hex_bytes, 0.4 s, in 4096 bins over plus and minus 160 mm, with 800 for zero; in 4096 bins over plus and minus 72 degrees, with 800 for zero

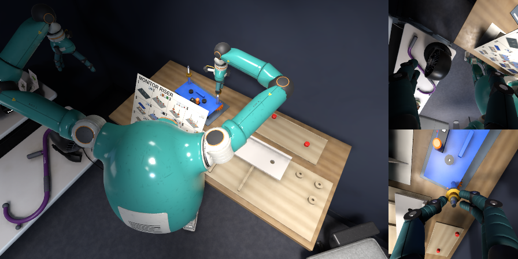R 102 865 798, 0 100 0, 24 0 97, 22, tips 0 -20 145, 12 19 146, -12 20 146. L -535 659 749, 1 100 -1, 99 -1 -14, 126, tips 0 75 145, 12 -74 147, -12 -74 147. Base. Camera 1876, -2 84 54, 100 3 0

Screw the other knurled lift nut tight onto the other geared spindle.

7FE7FF8347FE800806F5E8008807CD8007AB7E68007A67E7800800800800800800000800800800800800800800800800800800800
